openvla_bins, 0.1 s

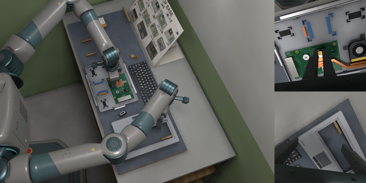R 126 114 1690, -1 47 88, -35 83 -45, 128. L -127 -43 1866, -1 48 88, -26 -85 46, 12. Base. Camera 2510, 1 -48 -88

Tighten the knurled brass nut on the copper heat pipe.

128 128 128 128 128 128 255 128 128 128 127 148 166 0 128 128 128
